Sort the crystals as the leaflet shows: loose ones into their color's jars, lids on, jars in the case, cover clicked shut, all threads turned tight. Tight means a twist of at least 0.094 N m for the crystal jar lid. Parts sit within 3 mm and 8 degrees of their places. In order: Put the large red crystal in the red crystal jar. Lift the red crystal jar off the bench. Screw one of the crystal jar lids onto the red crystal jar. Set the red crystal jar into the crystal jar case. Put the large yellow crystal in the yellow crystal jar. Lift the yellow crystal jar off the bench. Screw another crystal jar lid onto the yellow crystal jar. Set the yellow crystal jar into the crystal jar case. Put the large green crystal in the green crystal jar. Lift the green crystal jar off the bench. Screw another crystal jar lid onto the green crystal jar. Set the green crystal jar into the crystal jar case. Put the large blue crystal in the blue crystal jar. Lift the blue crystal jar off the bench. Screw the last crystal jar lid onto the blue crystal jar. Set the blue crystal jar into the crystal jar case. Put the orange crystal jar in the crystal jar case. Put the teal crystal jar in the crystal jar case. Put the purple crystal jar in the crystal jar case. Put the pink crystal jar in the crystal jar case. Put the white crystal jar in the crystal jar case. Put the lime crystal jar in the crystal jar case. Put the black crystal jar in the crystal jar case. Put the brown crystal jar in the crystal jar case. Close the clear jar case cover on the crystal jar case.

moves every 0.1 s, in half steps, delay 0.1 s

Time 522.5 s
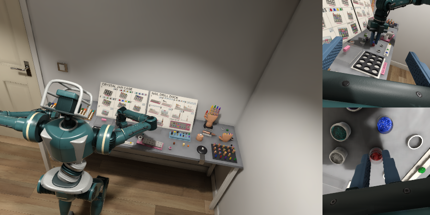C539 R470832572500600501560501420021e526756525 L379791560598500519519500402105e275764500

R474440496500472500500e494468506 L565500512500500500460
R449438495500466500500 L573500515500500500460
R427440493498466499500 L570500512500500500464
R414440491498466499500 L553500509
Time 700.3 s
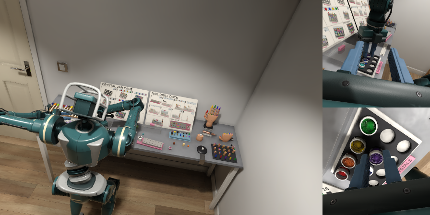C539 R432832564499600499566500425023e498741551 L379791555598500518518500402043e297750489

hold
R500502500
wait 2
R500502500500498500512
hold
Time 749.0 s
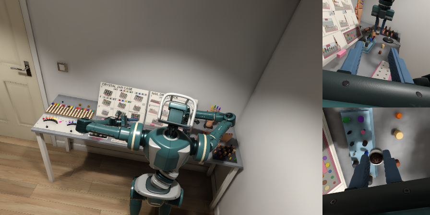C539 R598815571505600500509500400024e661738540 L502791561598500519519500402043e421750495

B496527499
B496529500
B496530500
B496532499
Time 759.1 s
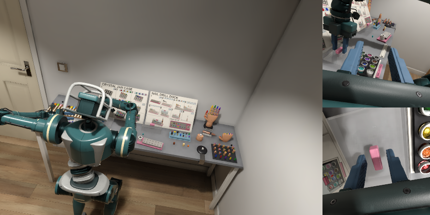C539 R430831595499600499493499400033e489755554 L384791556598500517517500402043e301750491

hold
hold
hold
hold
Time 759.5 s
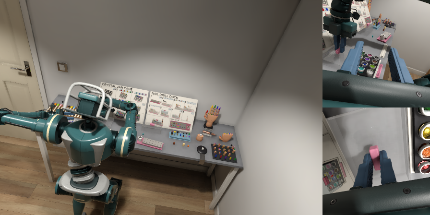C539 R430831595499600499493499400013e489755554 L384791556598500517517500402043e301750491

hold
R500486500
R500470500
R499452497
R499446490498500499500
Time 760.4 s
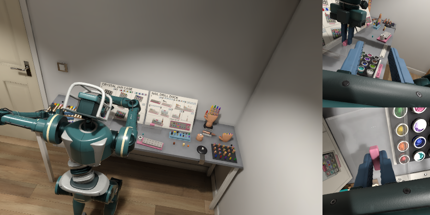C539 R429818585501600499493499400013e493747553 L384791556598500517517500402043e301750491

R495508410497498498500
R497510418495498497500
R497516444
R498518468
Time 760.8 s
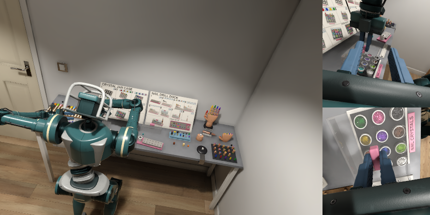C539 R428820567503600496494496400013e497744553 L384791556598500517517500402043e301750491

R499512486
hold
hold
hold
R498512503
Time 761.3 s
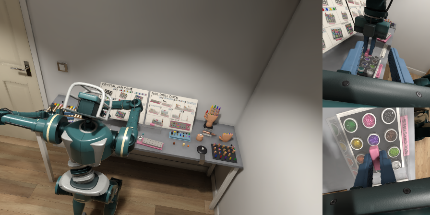C539 R428822564503600495494496400013e497745553 L384791556598500517517500402043e301750491

R494522506
R495520504
R499514502
R505508496
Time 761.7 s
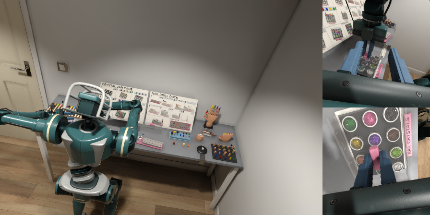C539 R427825565503600495494495400013e496747553 L384791556598500517517500402043e301750491

R507506493
R505506496502502501500
R502508497503500502500
R500510500505500503500e503496499
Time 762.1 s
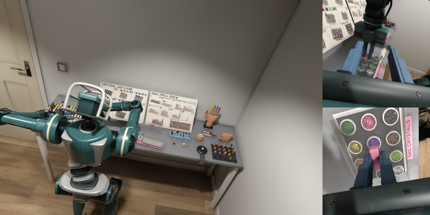C539 R428827564502600496493496400013e497748553 L384791556598500517517500402043e301750491

R498512499504500505500e503498499
R497508501
hold
hold
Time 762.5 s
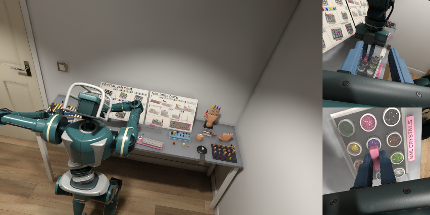C539 R428829564499600499494499400013e498748553 L384791556598500517517500402043e301750491

hold
R500512500
R500518500
R500522500
R500526500
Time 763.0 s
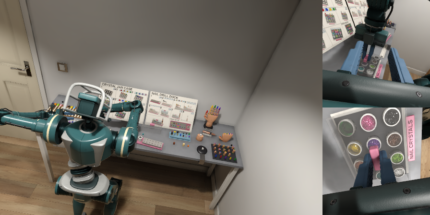C539 R428829564500600499494499400013e498748553 L384791556598500517517500402043e301750491

R499526502500500500500
R499524502
R499514502
R500502500
R497492501
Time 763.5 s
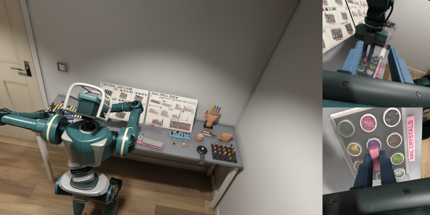C539 R428829564499600499494499400013e498748553 L384791556598500517517500402043e301750491

R497486501
R500486500
hold
hold
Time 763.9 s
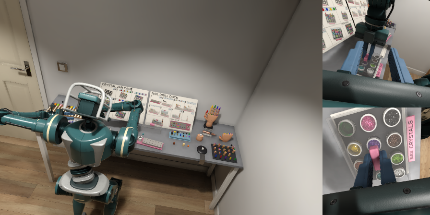C539 R428828564499600499494499400013e498747553 L384791556598500517517500402043e301750491

hold
R500506500
R500512500
R500508500
hold
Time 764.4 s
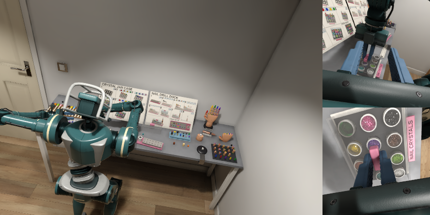C539 R428829564500600499493499400013e498748553 L384791556598500517517500402043e301750491

hold
R500500500500500500532
hold
hold
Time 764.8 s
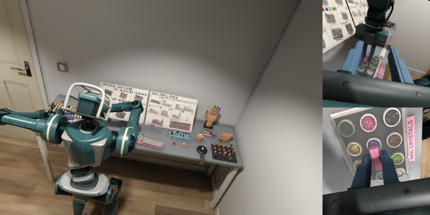C539 R428829564500600499493499400023e498748553 L384791556598500517517500402043e301750491

hold
hold
hold
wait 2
R498486499500492500500
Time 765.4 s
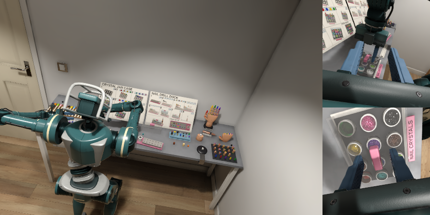C539 R428829564500600499493499400045e498748553 L384791556598500517517500402043e301750491

R501466498500484500500
R509440494500482500500
R519422484500482500500
R535420470500482500500
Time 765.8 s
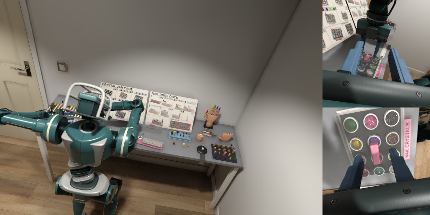C539 R429822564499600499503499400045e500744552 L384791556598500517517500402043e301750491

R549428459500482500500
R554432454500482500500
R552436454498482499500
R538454465498482499500
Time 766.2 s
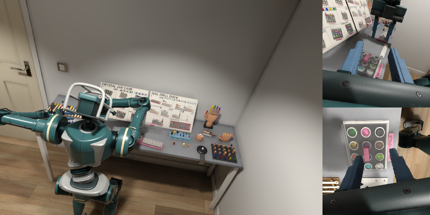C539 R439805556499600500517501401045e512734548 L384791556598500517517500402043e301750491

R525472478498482499500e524480484
R514486490
hold
hold
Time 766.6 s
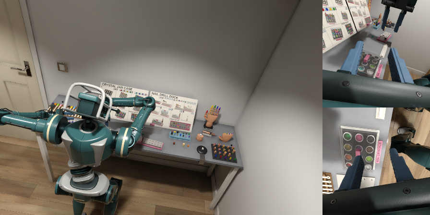C539 R445798550499600500528500404045e519730544 L384791556598500517517500402043e301750491

hold
R500500500
hold
hold
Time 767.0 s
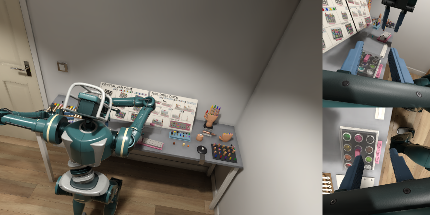C539 R445798550500600499528500404045e519730544 L384791556598500517517500402043e301750491

hold
hold
hold
hold
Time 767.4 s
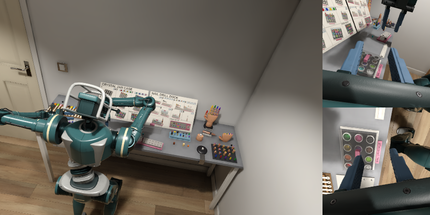C539 R445798550500600499528500404045e519730544 L384791556598500517517500402043e301750491

done
